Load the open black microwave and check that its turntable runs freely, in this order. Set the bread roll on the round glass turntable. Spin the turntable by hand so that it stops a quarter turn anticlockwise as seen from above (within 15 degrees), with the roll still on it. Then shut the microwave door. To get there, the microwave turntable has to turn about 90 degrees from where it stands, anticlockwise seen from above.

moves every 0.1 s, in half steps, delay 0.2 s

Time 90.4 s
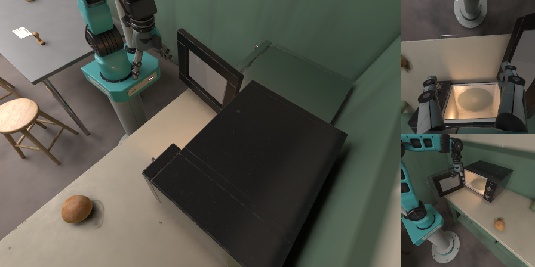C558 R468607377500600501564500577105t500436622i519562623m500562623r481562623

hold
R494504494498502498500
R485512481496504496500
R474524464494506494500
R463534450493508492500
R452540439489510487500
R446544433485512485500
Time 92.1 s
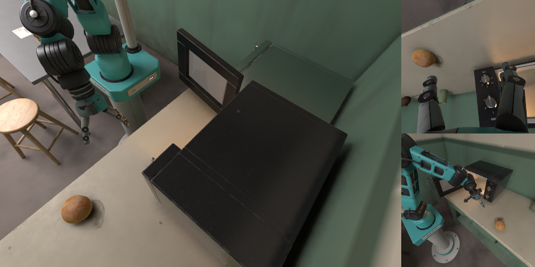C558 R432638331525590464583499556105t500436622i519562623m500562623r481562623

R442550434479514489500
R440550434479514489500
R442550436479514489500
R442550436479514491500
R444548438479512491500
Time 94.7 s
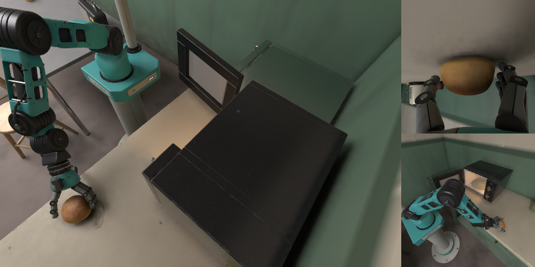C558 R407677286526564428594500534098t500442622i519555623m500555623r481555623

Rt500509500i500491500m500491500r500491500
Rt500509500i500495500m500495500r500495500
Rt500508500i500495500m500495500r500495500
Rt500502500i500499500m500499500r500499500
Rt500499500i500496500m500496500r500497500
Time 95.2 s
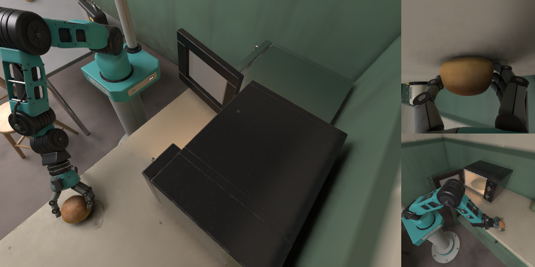C558 R407677286526564428594500534081t500452622i519548623m500547623r481547623

Rt500503500i500494500m500494500r500495500
Rt500505500i500494500m500494500r500494500
Rt500506500i500494500m500494500r500494500
Rt500506500i500494500m500494500r500495500
Rt500506500m500494500r500496500
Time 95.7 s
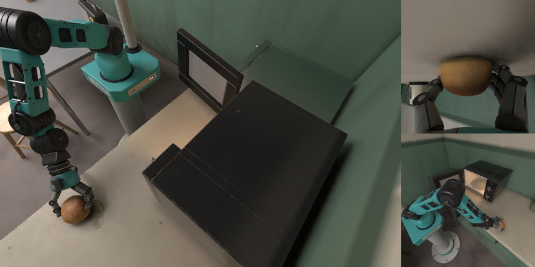C558 R407677286526564428594500534073t500454622i519542623m500542623r481540623

Ri500495500r500497500
Rt500503500
R504488502r500498500
R508472504i500497500m500497500
R525456518500496500500m500497500
R548446535500490500500m500497500
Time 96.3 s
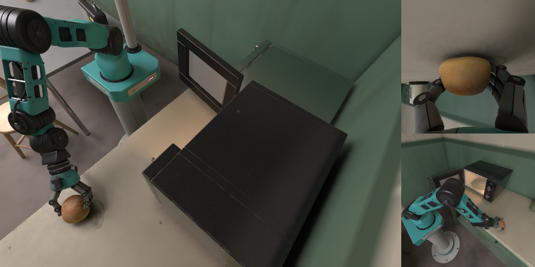C558 R408674286526564428594500534066t500457622i519538623m500538623r481536623

R565450548500488500500t500502500m500497500r500499500
R575460557500486500500
R582470561500484500500
R584476563500484500500
R584482565502484500500
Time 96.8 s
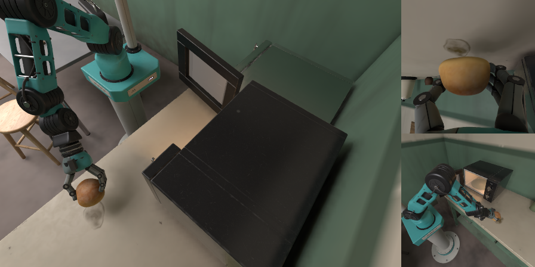C558 R426662300534564431589501545065t500457622i519537623m500537623r481535623

R584486565502484500500i500498500
R584490565500484498500
R584492565500482498500
R584494565500482500500i500498500
R584496565500482500500
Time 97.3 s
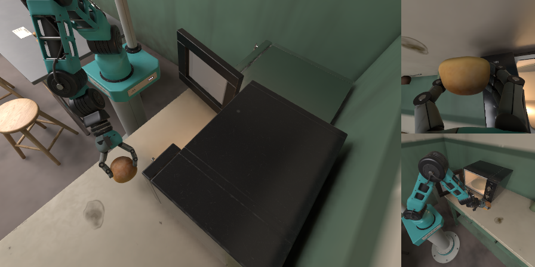C558 R450658318545564438581500558064t500457622i519537623m500537623r481535623

R586498565500480500500
R588498564500480500500
R588498562500482500500
R588498562500482500500
R585500559500482500500
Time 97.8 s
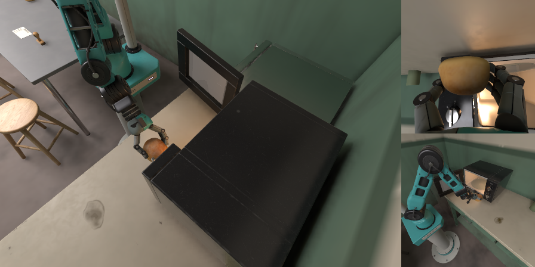C558 R474657336555564446570500572064t500457622i519537623m500537623r481535623

R579500553502482498500m500498500
R562500542502486500500
R542498529500490500500
R523498515i500498500
R508500504
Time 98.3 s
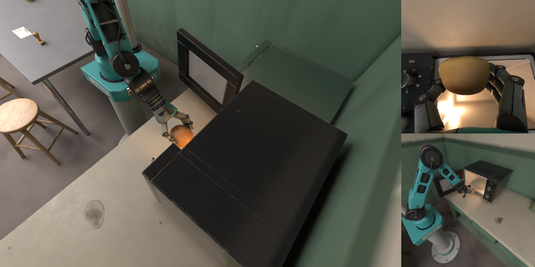C558 R492657348561565454560500580064t500457622i519536623m500536623r481535623

hold
R500500500
hold
R510500493
R523502483
R540504468
R555504455
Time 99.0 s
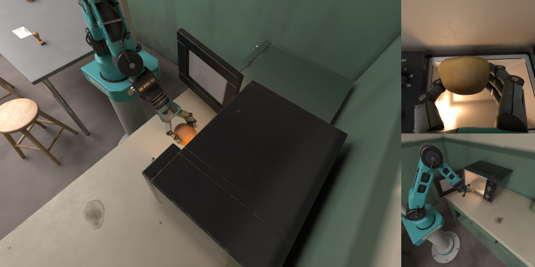C558 R496657348562564455558500581064t500457622i519536623m500536623r481535623

R567504450
R569504448
R571504448
R569504446
R569504446
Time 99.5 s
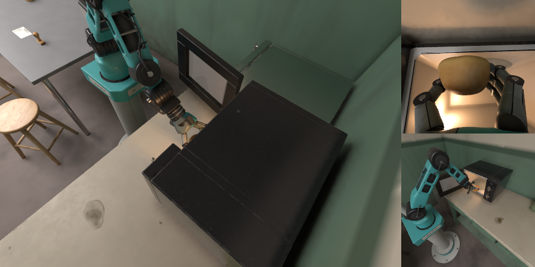C558 R513659335562564455558500581064t500457622i519536623m500536623r481535623

R569506446
R561510454
R550514465
R534516476
R519518485
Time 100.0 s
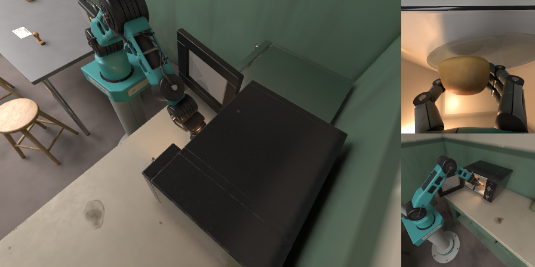C558 R529660322562565456558500581064t500457622i519536623m500536623r481535623

R508512493
Rm500498500
R500500500r500499500
hold
hold
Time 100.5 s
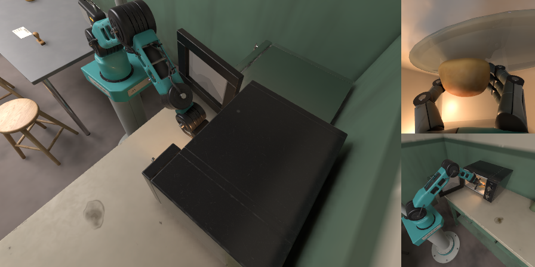C558 R535664319562564455558500581064t500457622i519536623m500536623r481534623

Rt500499500i500501500m500501500r500502500
Rt500495500i500508501m500508501r500509501
Rt500491500i500514500m500514500r500516500
Rt500491500i500514500m500514500r500515500
Rt500492499i500509499m500509499
Rt500496499
Rt500498500
hold
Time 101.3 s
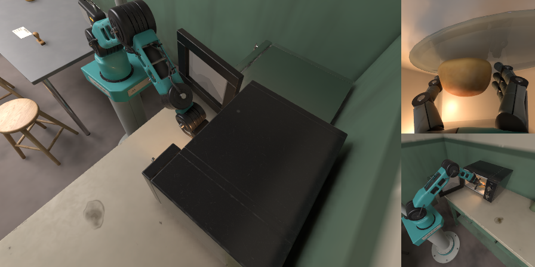C558 R535664319562564455558500581089t500447622i519551623m500551623r481551624

hold
hold
R492494505t500497500i500503500m500503500r500504500
R479488513t500496500i500504500m500504500
R463478522t500497500
R448472531t500501500i500499500m500499500
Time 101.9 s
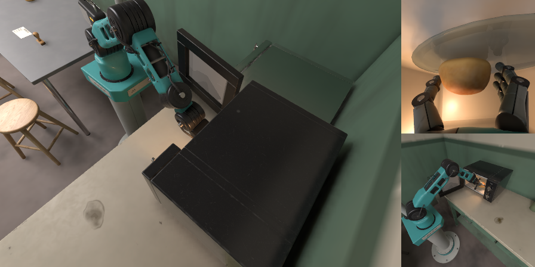C558 R533662320562564455559500581095t500444622i519554623m500554623r481554624

R447466541500498500500t500507500i500494500m500494500r500496500
R459466550t500511500i500491500m500491500r500492500
R497478554500496498500t500511500i500489500m500489500r500490500
R543496555498492498500t500508500i500489500m500489500r500489500
R569506550498492498500t500506500i500488500m500489500r500489500
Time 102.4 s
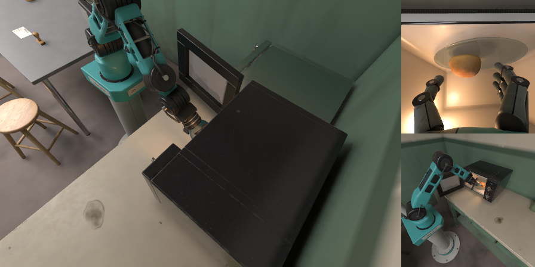C558 R522655330563564456558500582083t500451622i519548623m500549623r481550624

R575508547498492498500t500505500i500488500m500488500r500489500
R574512533498494498500t500506499i500488500m500488500r500489499
R569518514500496498500t500507499i500495500m500490500r500489499
R560520496t500508500i500495500m500495500r500495500
R551522485500498500500t500509500i500496500m500496500r500495500
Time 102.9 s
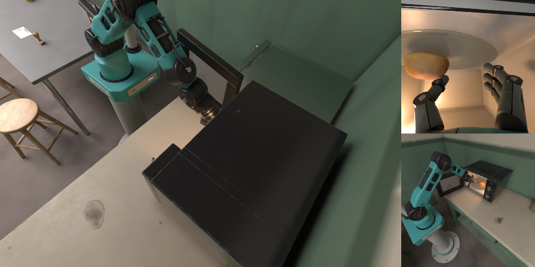C558 R542657342567562459552500586055t500460622i519531623m500530623r481532623

R541524481t500509500m500498500
R535524480t500502500i500499500m500498500r500498500
R525522488m500499500
R510520495t500502500i500499500r500499500
R502512498t500502500
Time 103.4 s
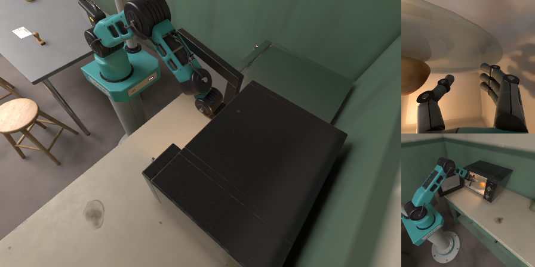C558 R553664337567562460551500586044t500467622i519528623m500527623r481528623

Rt500505500i500498500m500498500r500498500
R498508500t500508499i500496500m500496500r500496500
Ri500495500
Rt500501500i500499500m500501500r500501500
R490506499r500502500
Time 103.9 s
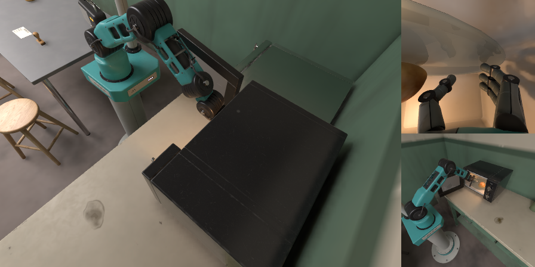C558 R554665337568561460551499586035t500473621i519527623m500524623r481525623

R480504501498502502500
R466504502498506500500
R456506501500508500500m500501500
R448504495500508502500i500497501
R444504491500508502500
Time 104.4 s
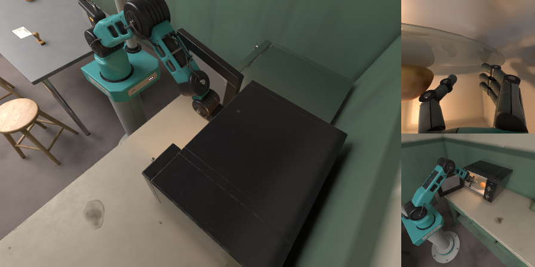C558 R549665338567561458553499585038t500472622i519529623m500526623r481527623

R445504485500508502500i500496500
R447506481498508502500i500495500
R450506473498508502500i500495500
R452504469500508502500i500495500
R456504463500508502500i500495500
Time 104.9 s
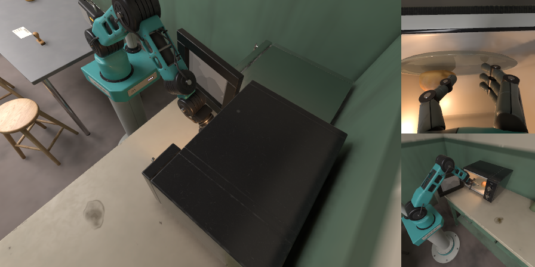C558 R534665333564561453560500580039t500472622i519528623m500526623r481527623

R460506459500508502500
R467506458500508500500
R473506458500508500500
R480504465498508502500i500499500
R486504473
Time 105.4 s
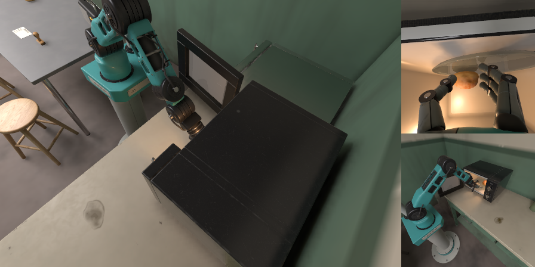C558 R524665323560561449565499576039t500472622i519524623m500526623r481527623

R493506486500502502500i500500499
R496506494
Ri500501500
hold
R500500500500500500500
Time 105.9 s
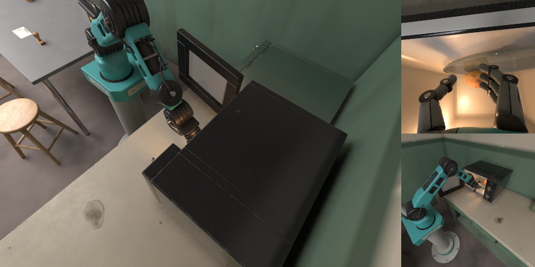C558 R523665319559561447567500574039t500472622i519525623m500526623r481527623

R498492502i500501501
R494480506500500502500
R480474527i500501500
R467476552502498504500
R456476571504496504500
R449474581506494504500
R453468585508496506500
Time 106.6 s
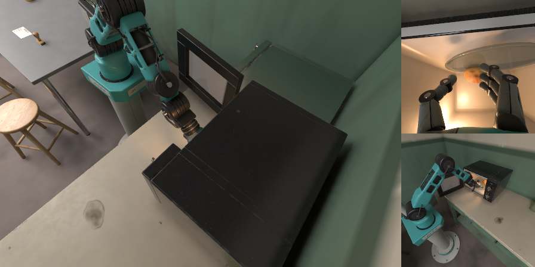C558 R517659327558563448566500575039t500472622i519526623m500526623r481527623

R459462586512498507500
R467454586514498505500
R473446584516498503500
R481442583518498503500
R483440581518498505500
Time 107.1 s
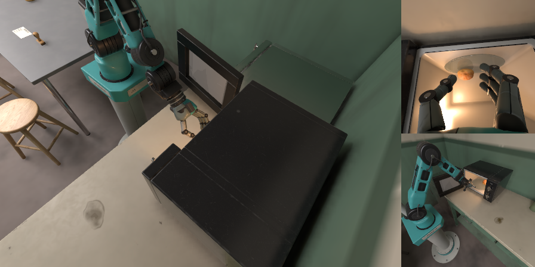C558 R506649351557570456564496577039t500472622i519527623m500526623r481527623

R485440583518498505500
R485440581518498503500
R485440581518498503500
R485438581518498503500
R485438581520496503500
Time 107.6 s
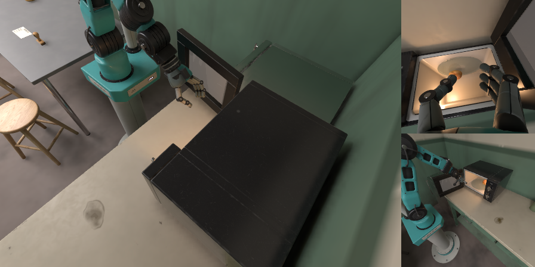C558 R501632374555578469563485576039t500472622i519527623m500526623r481527623

R485440581520496503500
R485440583518496503500
R489440583518496503500
R501446584518496503500
R515454587516496503500
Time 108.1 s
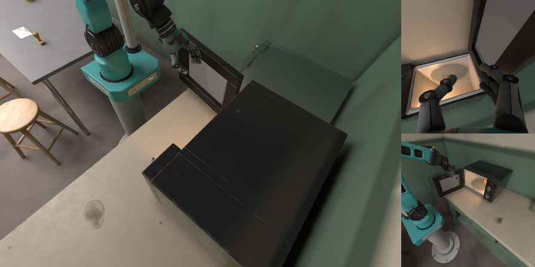C558 R497615398553583485562474574039t500472622i519527623m500526623r481527623

R533462588514496501500
R549472585512498501500
R563486578510498501500
R574494573508498498500
R576504569508498498500
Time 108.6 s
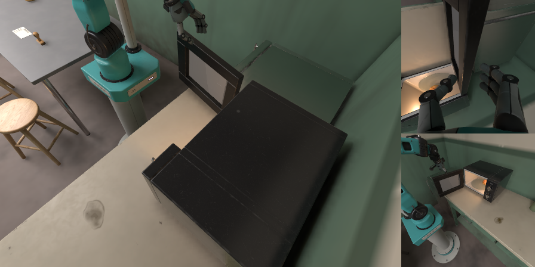C558 R505605422552586497560466572039t500472622i519527623m500526623r481527623

R574516565506498500500
R557542550504496506500
R532570528503494514500
R514584507503494518500
R500584498501494518500
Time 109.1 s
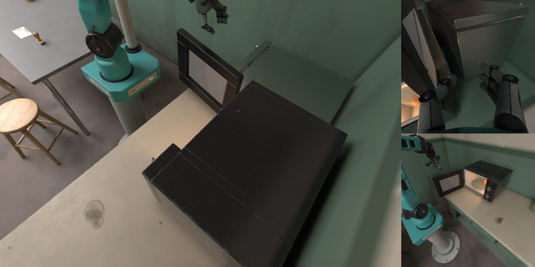C558 R522609437550587502560464572039t500472622i519527623m500526623r481527623

R494568496499496514500
R496548496499498510500
R498526496
R498510498
hold
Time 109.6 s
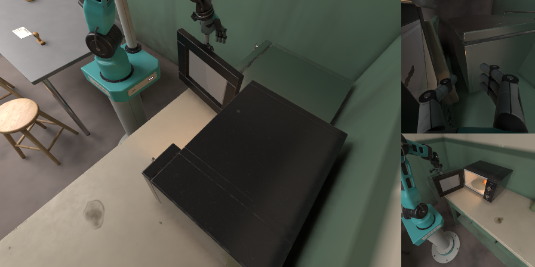C558 R523628438536593505561472574039t500472622i519527623m500526623r481527623

hold
R493500492
R481500485
R471500480500500502500
R465500478498500502500
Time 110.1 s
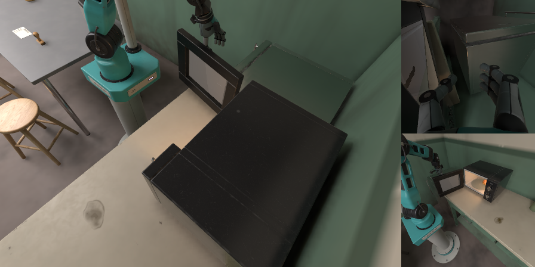C558 R521630436536593505561472574039t500472622i519527623m500526623r481527623

R454500471496500502500
R444498462494500502500
R435498450494500502500
R432500436494502504500
R434500426492502504500
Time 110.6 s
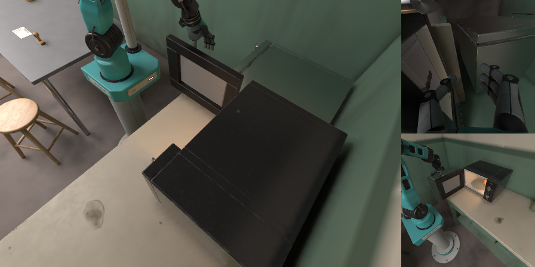C558 R507629426535594501562476575039t500473622i519527623m500526623r481527623

R441500420492500504500
R449500413492500504500
R458502409492502504500
R466500406494502504500
R476500402494500504500
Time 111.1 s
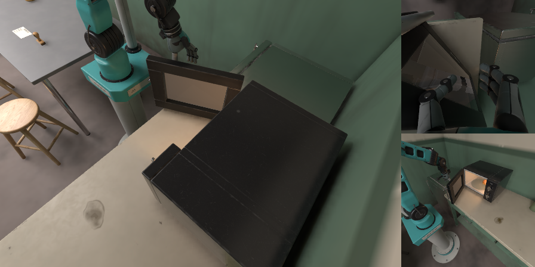C558 R491630404532594494563483576039t500472622i519527623m500526623r481527623

R488500399492500504500
R496500400492500504500
R506500400492500502500
R514500405492502502500
R521500413492502502500
